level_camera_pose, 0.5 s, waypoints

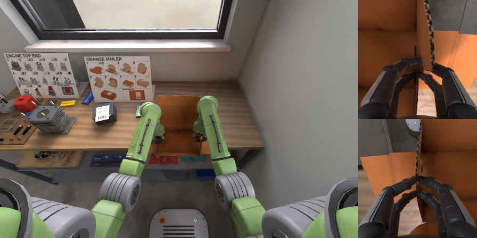R 119 660 386, 1 100 1, -100 1 4, 0, tips 18 -7 146, 18 8 146, -18 6 146, -18 -8 147. L -122 696 396, 0 100 4, -100 0 2, 0, tips 19 8 146, 18 -5 146, -18 -7 147, -18 8 147. Base. Head 0 52. Camera 1565, 0 79 62, 100 0 0
R530665347501600501400501504000t500500500i500500500m500500500r500500500 L469674349500600504400500502000t500500500i500500500m500500500r500500500 B500500500 E500500

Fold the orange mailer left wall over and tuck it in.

R528671349500600501400500504000t500510495i500485493m500486493r500514493 L469675349500600504400500502000t500497500i500504498m500507498r500492497
